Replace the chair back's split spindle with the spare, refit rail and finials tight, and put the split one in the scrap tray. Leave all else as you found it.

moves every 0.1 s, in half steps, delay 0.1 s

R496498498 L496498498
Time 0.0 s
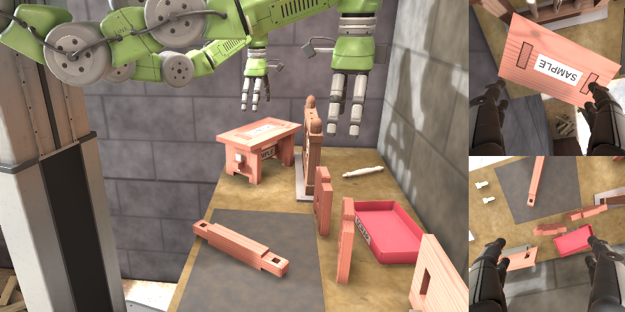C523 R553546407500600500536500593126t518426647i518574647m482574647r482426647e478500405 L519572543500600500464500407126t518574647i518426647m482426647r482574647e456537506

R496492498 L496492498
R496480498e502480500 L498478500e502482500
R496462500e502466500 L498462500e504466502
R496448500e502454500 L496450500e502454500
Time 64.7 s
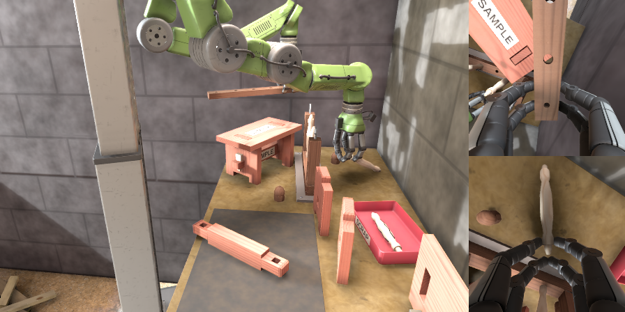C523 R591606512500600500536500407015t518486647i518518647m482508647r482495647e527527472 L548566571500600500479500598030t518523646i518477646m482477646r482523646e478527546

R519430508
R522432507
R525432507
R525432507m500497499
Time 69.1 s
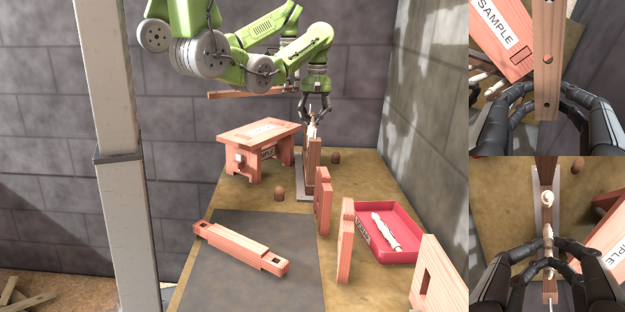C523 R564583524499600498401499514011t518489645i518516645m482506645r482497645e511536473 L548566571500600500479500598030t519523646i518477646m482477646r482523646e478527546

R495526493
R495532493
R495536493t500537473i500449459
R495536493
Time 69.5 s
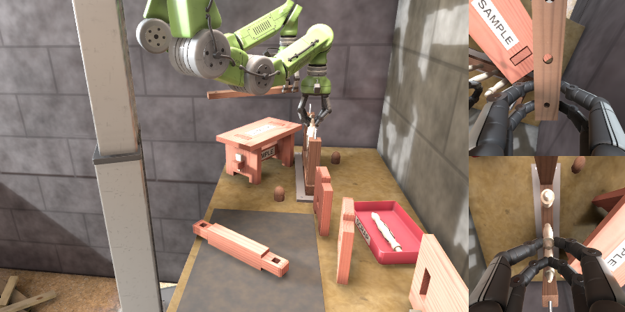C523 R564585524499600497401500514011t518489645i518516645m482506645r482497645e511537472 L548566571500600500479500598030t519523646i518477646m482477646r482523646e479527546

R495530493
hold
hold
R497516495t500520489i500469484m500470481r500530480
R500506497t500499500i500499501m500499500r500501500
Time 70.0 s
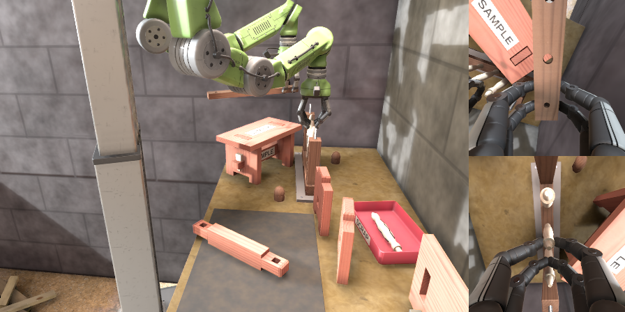C523 R564586524499600497401499514011t518490644i518517645m482506645r482497645e511537473 L548566571500600500479500598030t519523646i518477646m482477646r482523646e479527546

R500504497i500500501m500501500r500499500
Rt500499500i500501500m500501500r500499500
R497500498t500499500i500500499m500501499r500499499
R497496498t500498500i500501499m500501499r500499499
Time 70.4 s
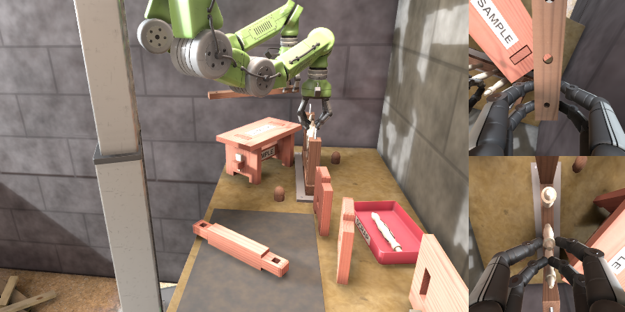C523 R564586524498600497401499514017t518487645i518520646m482509646r482494646e511537472 L548566571500600500479500598030t519523646i518477646m482477646r482523646e478527546

Rt500489501i500508500m500512500r500488500
R497492498t500482501i500516500m500519500r500478500 L498498496499498502500
R497478498t500479502i500519501m500523501r500474501 L507500488499484502500
R498458499m500518501r500479501 L517502478500466503500
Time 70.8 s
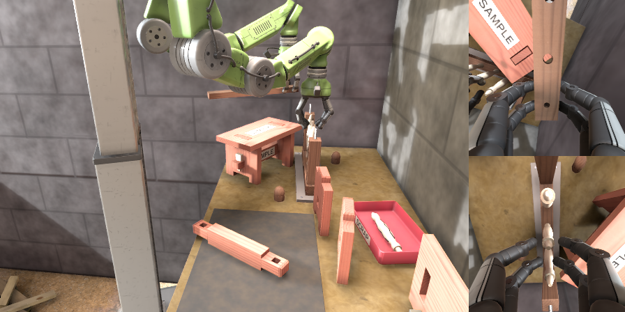C523 R564584524499600498401499514046t518471646i518532646m482524646r482477646e510536472 L548566570500600500475500597030t519523646i518477646m482477646r482523646e479527546

R500434497t500494500i500506500 L530504465502442501500e525506497
R500414497t500499500i500500501r500494500e503472505 L537504456500426500500e528498494
R498404493501500498500i500497500e509484507 L542504449500416500500e532494492
R495406484 L543506448499412502500
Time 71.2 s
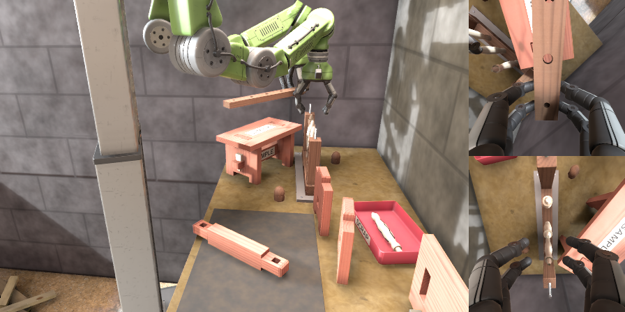C523 R564569524499600498401500514057t518465647i518538647m482535647r482465647e512531474 L556568562500600500433500574030t519523646i518477646m482477646r482523646e484528545

R493428451502500497500 L545504449499412502500e540500491
R485462415504500495500 L541504451500418500500e537502491
R481486394505500494500 L533504457500432500500
R479498390505500494500 L522502469498452499500
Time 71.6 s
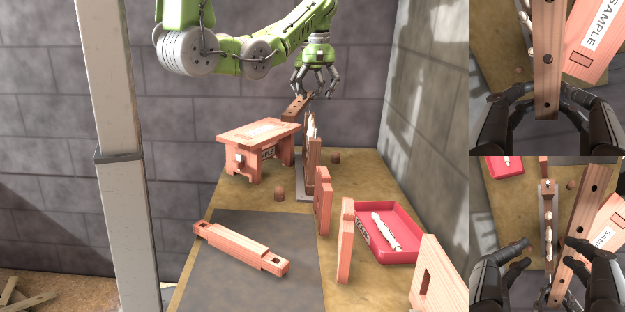C523 R562558510503600502401503514055t518465647i518536647m482535647r482465647e505526463 L565569553499600500403499526030t519523646i518477646m482477646r482523646e492528543

R480500393504500495500 L511498483498474499500
R479506400501500496500
R485524428497500500500
R492542461495500506500
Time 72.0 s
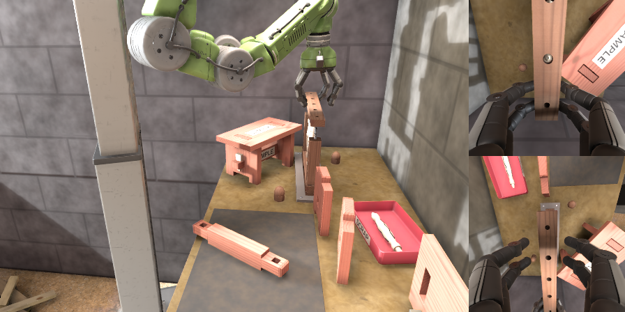C523 R558560490506600504401506514055t518465647i518536647m482535647r482464647e495530452 L567569550499600500401499514030t519523646i518477646m482477646r482523646e494529543

R500548484493500509500 L499500502498500499500
R499540494494500508500
R498526499496500505500
R496512499
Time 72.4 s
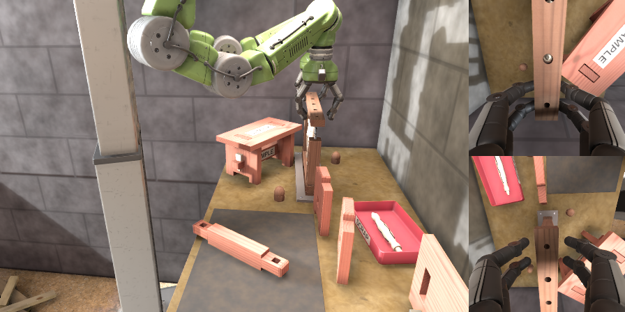C523 R558568488500600500401500514055t518465647i518536647m482535647r482464647e495533452 L567569551500600500401500514030t519523646i518477646m482477646r482523646e494530543

R496502499
R496498499500500500500
hold
hold
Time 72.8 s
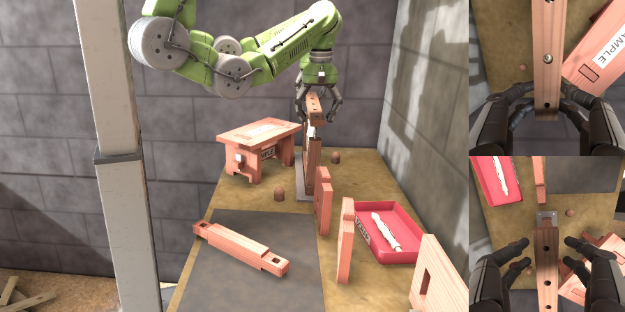C523 R558568488500600500401500514055t518465647i518536647m482535647r482464647e496533452 L567569550500600500401500514030t519523646i518477646m482477646r482523646e493530543

hold
hold
L497498500
R497500500
hold
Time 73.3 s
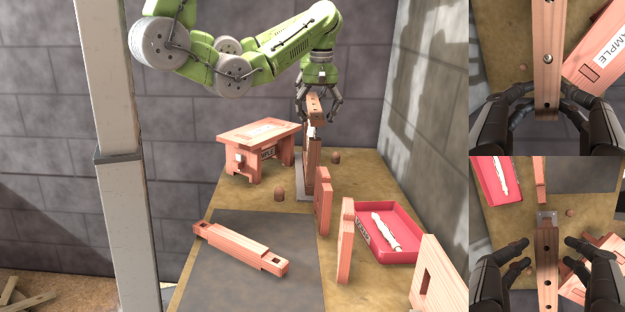C523 R558569488500600500401500514055t518465647i518536647m482535647r482464647e496533452 L567569551500600500401500514030t519523646i518477646m482477646r482523646e493530543

hold
L499498502
hold
Rt500506500i500494500m500494500r500506500
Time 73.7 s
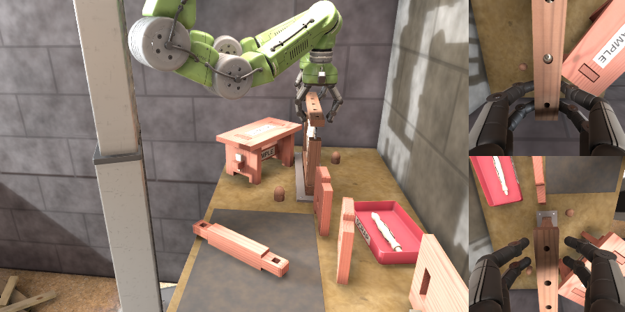C523 R558569489500600500401500514055t518465647i518536647m482535647r482464647e496533452 L567569551500600500401500514030t519523646i518477646m482477646r482523646e494530543

R498502499500502500500t500511500i500489500m500489500r500511500 Lt499463480i501552462m501552460r501447461
Rt500512500i500488500m500488500r500512500
Rt500511500i500488500m500488500r500512500e500496500
Rt500504499i500494499m500492498r500507498
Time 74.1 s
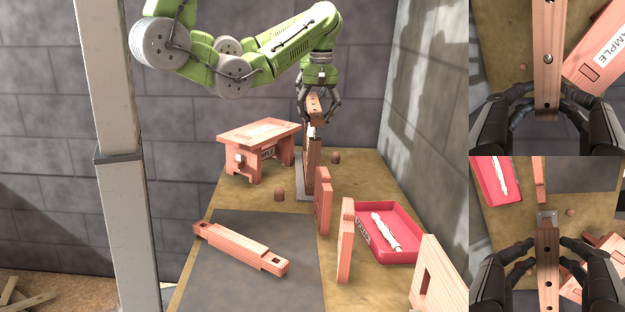C523 R558569489500600500401500514035t518475647i518526647m482526647r482475647e496533452 L567569551500600500401500514030t518523646i518477646m482477645r482523646e494530543

R496500499500498500500t500520492i500472488m500470487r500528488
Rt500534481i500453471m500451469r500546471e498494499 Le502502501
R498502499t500541475i500447462m500446460r500553461 L498500499
R498504499t500539476i500448463r500552462 L498504499
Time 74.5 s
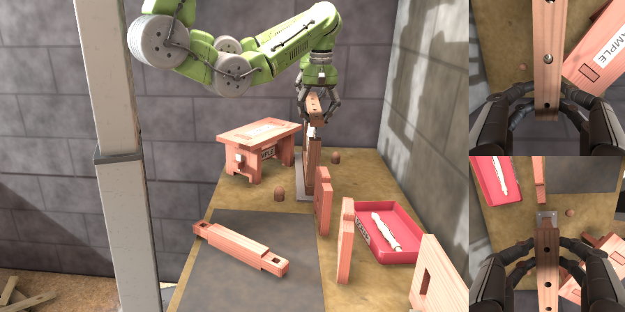C523 R558569489500600500401500514031t518477646i518524646m482524646r482477646e495532451 L567569551500600500401500514030t518523646i518477646m482477645r482523646e494530543

R498508499m500447462r500551464 L498508499
hold
R497502500 L497500500
hold
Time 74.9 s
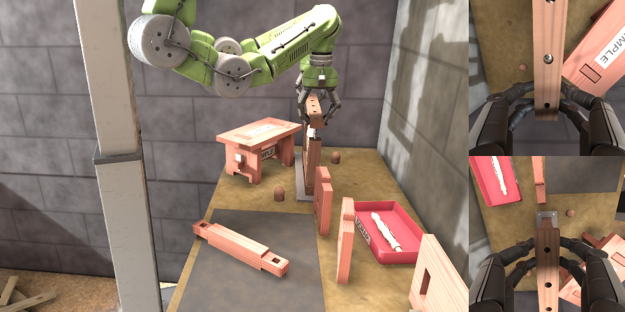C523 R558571489500600500401500514031t518477645i518524646m482524646r482477645e495533451 L567571551500600500401500514030t518523646i518477646m482477645r482523646e493531543

hold
hold
R500500497 L497504498
R500502497 L498508496
R498504496 L500508497
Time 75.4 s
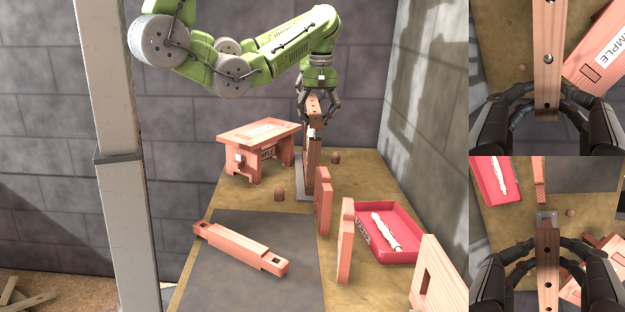C523 R558571488500600500401500514031t518477645i518524646m482524646r482477645e495533451 L567571551500600500401500514030t518523646i518477646m482477645r482523646e493531543

R498504499 L498506499
R498506499 L497508500
R498508499 L496510499
R497512498 L496512499
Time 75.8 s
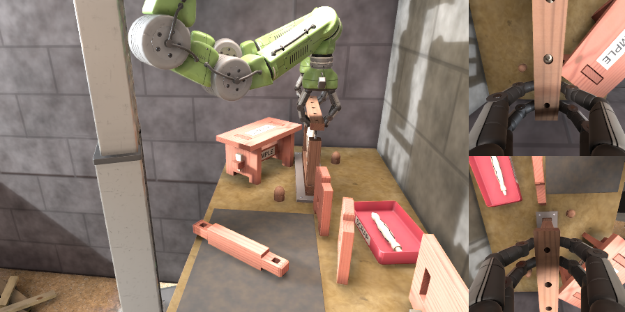C523 R558573488500600500401500514031t518477645i518524646m482524646r482477645e495534451 L567573551500600499401500514030t518524646i518477646m482477645r482523646e493532543

R497512498 L497514500
R498508499
Li501552462m501552461r501447461
R498502499
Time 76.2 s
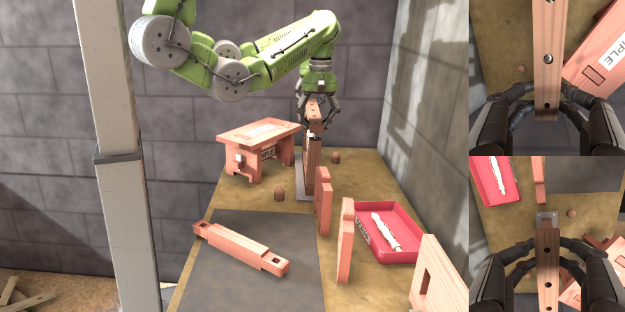C523 R558574488500600500401500514031t518477645i518524645m482524646r482477645e495535451 L567575551500600499401500514030t518524646i518477646m482477645r482523646e493533543

hold
R498500499 L498502499
R498506499 L497508500
R498514499 L497514500
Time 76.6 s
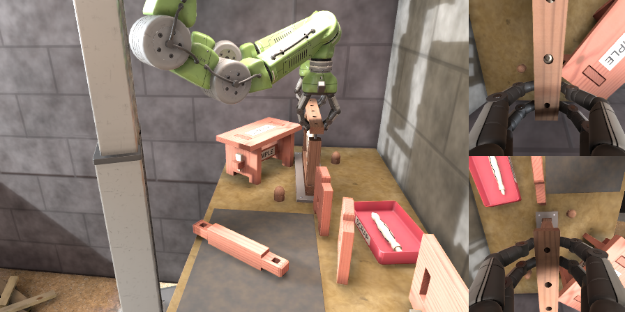C523 R558575488500600500401500514031t518477645i518524645m482524646r482477645e495536451 L567575551500600499401500514030t518524646i518477646m482477645r482523646e493534543

R498520499 L497520500
R498522499 L498524499
R498526499 L498528499
R498528499 L498528499
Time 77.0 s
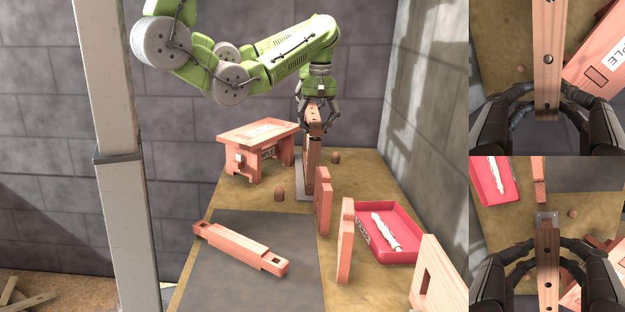C523 R558578488500600500401500514031t518477645i518524645m482524646r482477645e495538451 L567578551500600499401500514030t518524646i518477645m482477645r482524646e493535543

R498528499 L497530500t500461477i500551464m500552464r500447463
R498526499 L496536499
R497528498 L496538499
R497534498 L496540499
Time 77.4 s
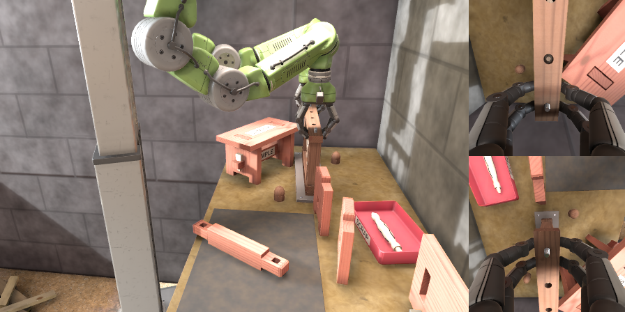C523 R558581488501600501401501514030t518478645i518524645m482524646r482477645e494540451 L567581551501600500401501514030t518523645i518477645m482477645r482523645e493537543

R498534496 L496534499
L496534499
Ri500449466
hold
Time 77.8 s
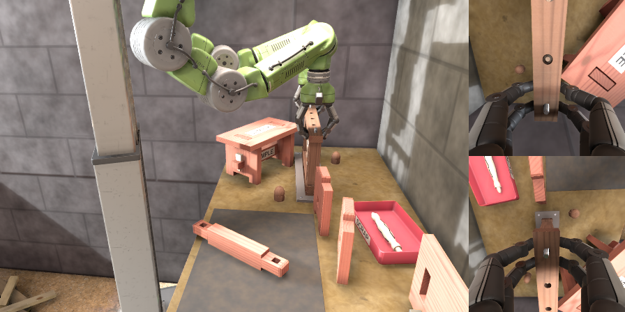C523 R558581488502600501401501514030t518477645i518523644m482523645r482477645e494540451 L567582551501600500401502514030t518523644i518476645m482476645r482523645e492538543

R500530497t501530486i500458478m500457476r500542477 L497532500t500470485i500543476m500543476r500458476
R498520499t500511496i500484495m500483495r500517495 L498520499t500489496i500517495m500517495r500483495
R498508499t500499500i500500501m500500501r500500501 L500506500t500501500i500500501m500500501r500500501
R498506499i500501500m500501500r500499500 L500504500t500501500i500500501r500501500
R498504499t500499500i500501500m500501500 L500504500t500501500i500499500m500499500r500501500
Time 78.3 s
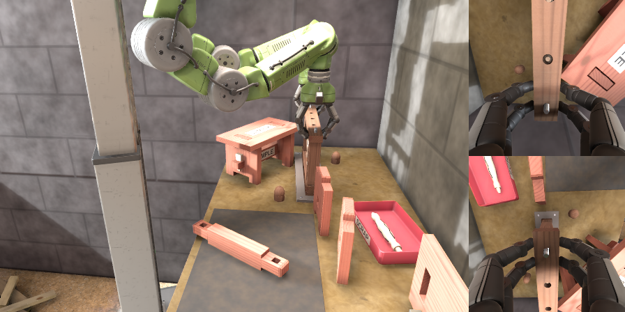C523 R558582488500600500401500514035t518475645i518526645m482526646r482475646e494540451 L567582551500600499401500514035t518525645i518474646m482474646r482525646e492537543

Rt500499500i500501500m500501500r500499500 L498498499t500501500i500499500m500499500r500501500
R496496499t500497500i500502500m500502500r500497500 Lt500503500i500497500m500497500r500502500
R496496499t500497500i500502500m500502500 L496492499i500497500m500497500
R496492499 L497490500
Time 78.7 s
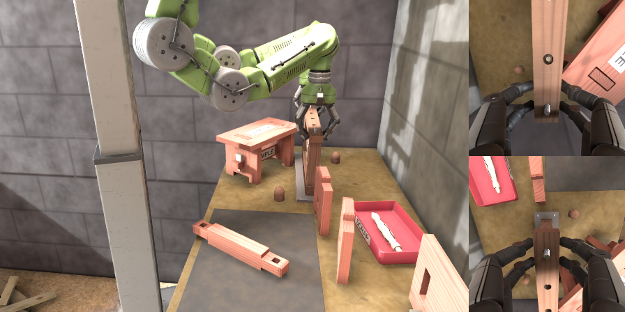C523 R558582488500600500401500514040t518472645i518527645m482527646r482472646e494540451 L567582551499600499401500514040t518528645i518472646m482472646r482527646e492537543

R498478499i500502500m500503500r500497500 L500478500t500501501i500497500m500497500r500503500
R496464499t500498501i500503501m500503500 L501464498t500502501i500497500r500503500
R484454498501494498500m500503500e489466494 L511450499t500502501m500497500r500503500e507488501
R465454496502488497500t500498501i500503501r500498501 L524450498t500502501i500498500m500498501r500502501
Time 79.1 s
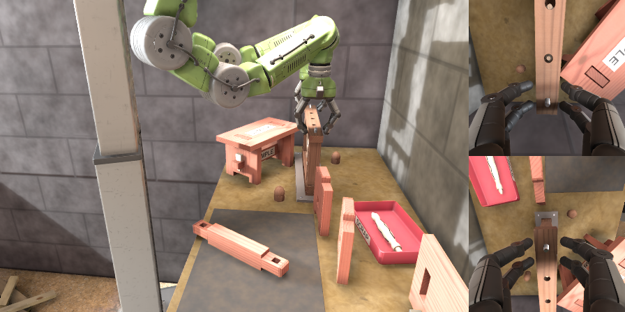C523 R557575488501600500401501512045t518470646i518530646m482530646r482470646e493536450 L568576551500600499401500514045t518530646i518469646m482470646r482530646e494535543

R434472497502476497500e480486490 L555468497r500502501e558462504
R410498501502466497500t500499501e474506487 L579498496e576466504
R405522505502458497500e426494452 L589528496t500501500e579478503
R412542505501452498500 L584550500501500498500
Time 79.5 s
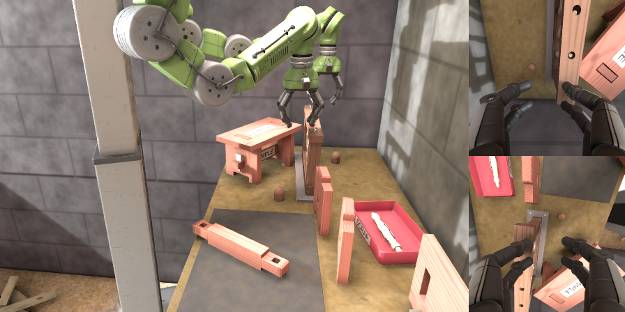C523 R541573488503600502401503490047t518468647i518532646m482531646r482468647e481535443 L582574550498600499401499514047t518531647i518468646m482468647r482532647e508528543

R434566499500452500500 L566568501
R457590490499454502500 L546588503
R477600484498456503500 L529598502
R484602482498458503500 L517600501
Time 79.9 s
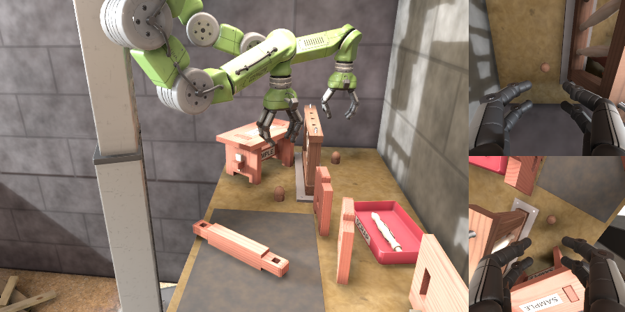C523 R532590487501600501409502458048t518468647i518532646m482531646r482468647e473539436 L593591551498600500401498514048t518532647i518468646m482468647r482532647e517528544

R489600481499462502500 L502600497
R491594483500466500500 L492594494501498496500
R491574485500472500500 L486574492
R494550488500480500500 L486550492
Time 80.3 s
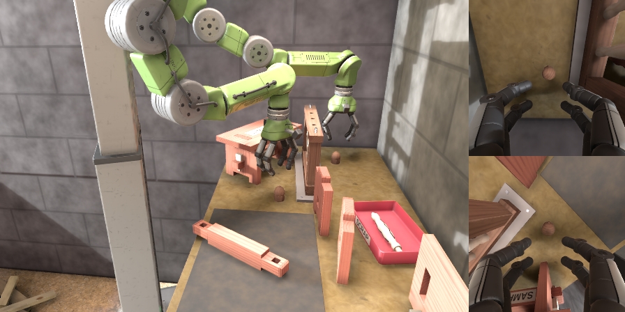C523 R530609484500600500423500437048t518468647i518532646m482531646r482468647e470544434 L593609550499600500401499513048t518532647i518468646m482468647r482532647e518531543

R496528492 L489526494
R497512498500496500500 L491512498
L497502500
R499500502 L497500500
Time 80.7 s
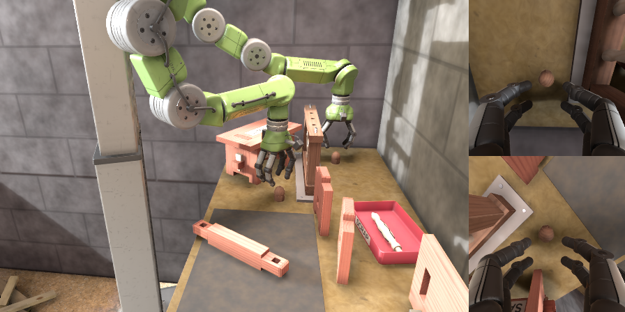C523 R530613483499600500426500433048t518468647i518532646m482531646r482468647e470544434 L592613549500600500401500513048t518532647i518468646m482468647r482532647e517532543

hold
hold
R498514499t500503500i500498500m500498500r500503500e502514501 L499512502t500497500i500502500m500503500r500497500e506508502
R497528500t500505499i500493499m500494499r500507499 L498526503t500495499i500506499m500507498r500493498
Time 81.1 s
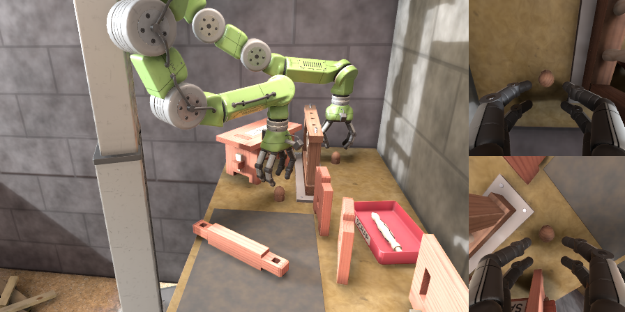C523 R530614483500600500426500433047t518469647i518532646m482531646r482468647e470545434 L592614549500600500401500513047t518532647i518468646m482468647r482532647e517533543

R499534502t500519494i500473492m500474492r500527491 L498534503t500481495i500527492m500527491r500473492
R499530502t500502500i500498500m500499500r500502500 L500530503t500499500i500502500m500503500r500498500
R497528500m500504502 L499530502t500485496i500520494m500519494r500480494
R498524499i500513504 L497524500t500508503i500487504m500487504r500512504
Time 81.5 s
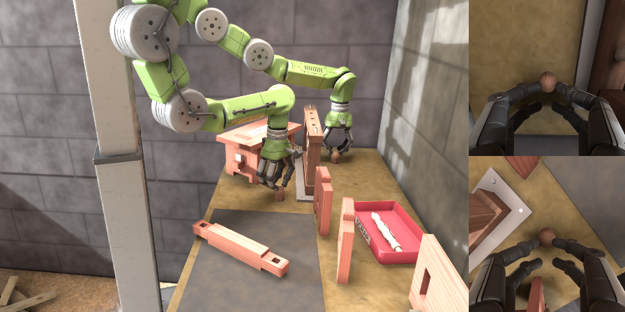C523 R530621483499600500426500433030t518476646i518522645m482522645r482478645e471548435 L592621550500600500401500513025t518522645i518481644m482482644r482518644e519532544

R498516499 L497514500
R497508500 L496512499t501507502i500487504m500486504
Ri500501500
Lt500501500i500499500
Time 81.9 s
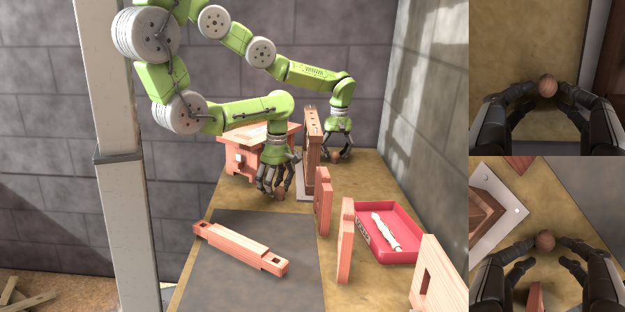C523 R530623483499600500426500433040t518473647i518528647m482528647r482473647e471548435 L592623550500600500401500513042t519528647i518471647m482473646r482527647e521531544

hold
Ri500499500
hold
hold
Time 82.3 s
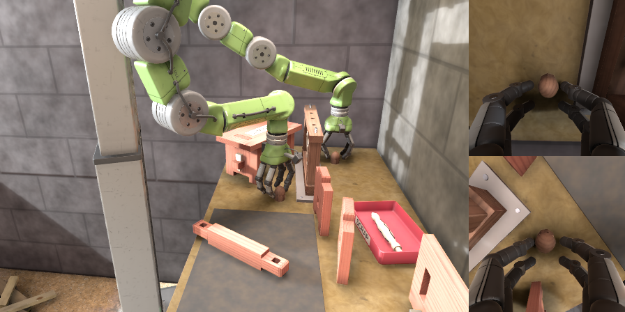C523 R530623483499600500426500433039t518473647i518528647m482528647r482473647e471548435 L592623550500600500401500513041t518528647i518472647m482472647r482527647e521531544

R500500500
L497496500
hold
L494498501
hold
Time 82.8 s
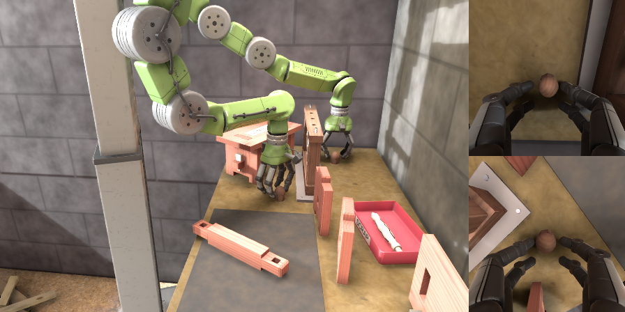C523 R530623483499600500426500433039t518473647i518528647m482528647r482473647e471548435 L592623550500600500401500513041t518528647i518472647m482472647r482527647e520531544

hold
R497498500t501506500i500495500m500494500r500506500 L499498502500502500500t500494500i500506500m500506500r500494500
R497498500500502500500t501511500i500489500m500489500r500511500 Lt500488500i500511500m500511500r500489500
Rt500505499i500493499m500493499r500507499 Lt500497499i500505499m500505499r500495499
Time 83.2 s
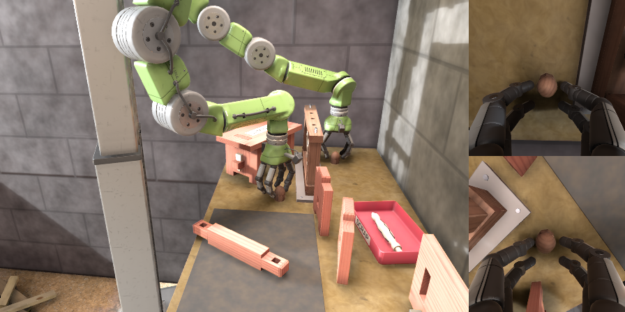C523 R530623483499600500426500433034t518475647i518526647m482525647r482475647e471548435 L592623550500600500401500514036t518526647i518474647m482475647r482525647e520531544

Rt500501500i500499500m500499500r500501500 Lt500491497i500513496m500513496r500486496
Rt500499499i500501499m500497500r500503500 Lt500486494i500522491m500520492r500480492
Rt500509497i500490497m500491497r500509497 Lt500481493i500525490m500523490r500477490
Rt500516495i500479493m500480493r500519493 Lm500516493r500484493
